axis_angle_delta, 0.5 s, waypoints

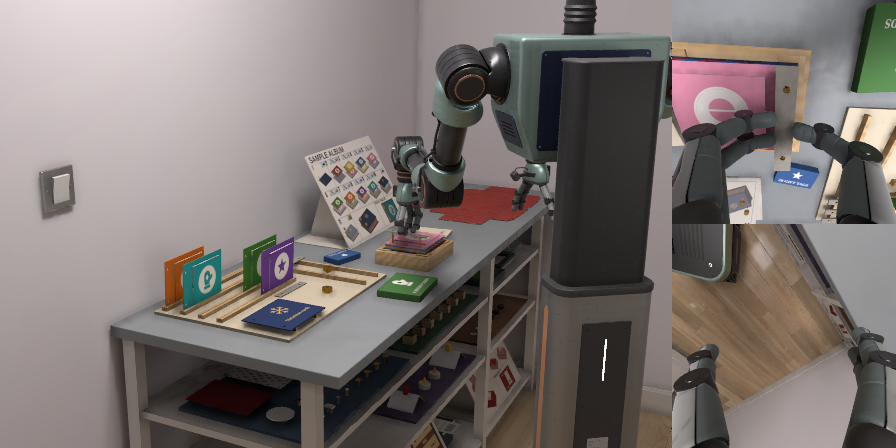R 605 -159 117, 0 -4 -100, 96 30 -1, 126, tips 0 -82 142, 12 80 144, -12 80 143. L 548 230 89, -3 0 -100, -79 61 2, 14, tips 0 16 130, 12 -15 131, -12 -15 130. Base. Camera -1668 793 741, 95 -16 -26, -16 -99 0

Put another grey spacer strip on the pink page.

right position: 0.0 0.0 0.0; rotation: -0.07 -0.04 -1.00 0.5; thumb: 0.0 0.0 0.0; index: 0.0 0.0 0.0; middle: 0.0 0.0 0.0
left position: 0.0 0.1 -1.1; rotation: -0.27 -0.96 -0.04 0.1; gripper: 0.0; thumb: 0.0 -0.4 -0.2; index: 0.0 0.2 -0.2; middle: 0.0 0.4 -0.2
